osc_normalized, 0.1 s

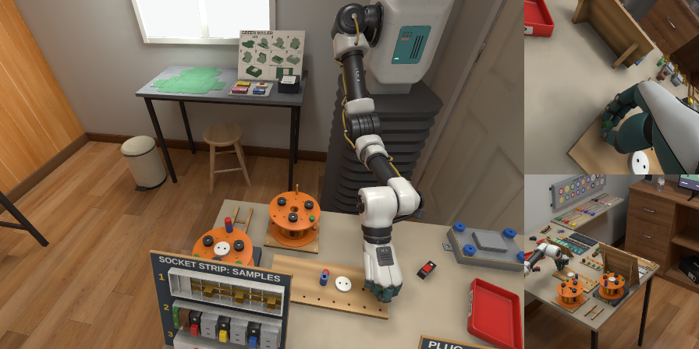R 645 -151 33, 0 0 -100, 99 14 0, 8, tips 15 36 124, 24 59 125, 6 59 125, -10 41 57, -22 41 51. Base. Camera 978 -398 685, -76 -6 -65, -5 100 -4

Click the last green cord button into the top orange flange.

[-0.010, -0.016, 0.063, 0.000, 0.000, 0.000, 1.00, 0.000, 0.000, 0.000, 0.000, 0.000, 0.000, 0.000, 0.000, 0.000, 0.000, 0.000, 0.000, 0.000, 0.000, 0.000, 0.000, 0.000, 0.000]
